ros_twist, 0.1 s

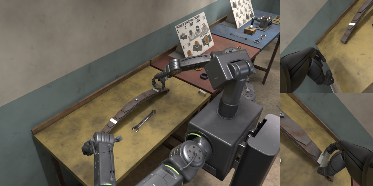R 584 -293 112, -1 0 -100, 100 2 -1, 46, tips 13 10 105, 20 68 105, 6 68 105, -9 36 47, -18 35 43. L 430 334 162, 0 0 -100, -100 10 0, 18, tips 14 -18 91, 14 -61 92, 6 -36 62, -8 -34 55, -18 -33 50. Base. Camera -175 727 1038, 53 -59 -61, -74 -67 1

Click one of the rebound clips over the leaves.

right_twist: {linear: {x: 0.085, y: 0.000, z: -0.027}, angular: {x: 0.00, y: 0.00, z: 0.00}}
right_gripper: {position: 0.031}
right_thumb: {thumb_x: 0.000, thumb_y: 0.000, thumb_z: 0.000}
right_index: {index_x: 0.000, index_y: 0.000, index_z: 0.000}
right_middle: {middle_x: 0.000, middle_y: 0.000, middle_z: 0.000}
right_ring: {ring_x: 0.000, ring_y: 0.000, ring_z: 0.000}
right_little: {little_x: 0.000, little_y: 0.000, little_z: 0.000}
left_twist: {linear: {x: 0.000, y: 0.000, z: 0.000}, angular: {x: 0.00, y: 0.00, z: 0.00}}
left_gripper: {position: 0.018}
left_thumb: {thumb_x: 0.000, thumb_y: 0.000, thumb_z: 0.000}
left_index: {index_x: 0.000, index_y: 0.000, index_z: 0.000}
left_middle: {middle_x: 0.000, middle_y: 0.000, middle_z: 0.000}
left_ring: {ring_x: 0.000, ring_y: 0.000, ring_z: 0.000}
left_little: {little_x: 0.000, little_y: 0.000, little_z: 0.000}
cmd_vel: {linear: {x: 0.000, y: 0.000}, angular: {z: 0.00}}
